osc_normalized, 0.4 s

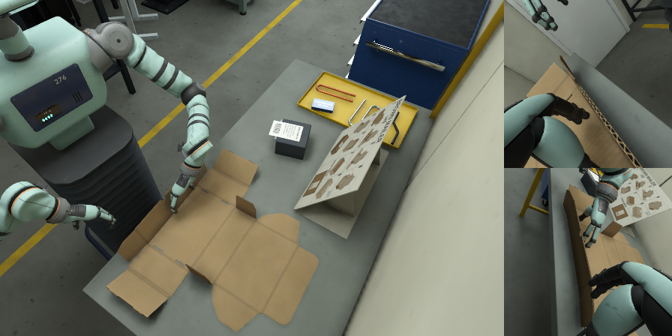R 342 -149 953, -5 -7 -100, 61 79 -9, 79, tips 13 -9 104, 16 88 104, 3 77 106. L 421 93 860, 0 0 -100, -11 99 0, 81, tips 13 11 103, 18 -86 105, 3 -90 105. Base. Camera 926 -173 1773, -36 45 -81, 77 64 1

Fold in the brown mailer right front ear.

[0.011, -0.009, -0.045, -0.001, 0.001, 0.007, -0.93, -0.009, 0.026, 0.006, 0.002, -0.025, 0.004, -0.001, -0.017, -0.001, 0.016, -0.009, -0.030, 0.000, 0.001, 0.021, -0.98, 0.001, -0.021, 0.008, -0.001, 0.035, 0.009, 0.001, 0.024, 0.002, 0.000, 0.000, 0.000]
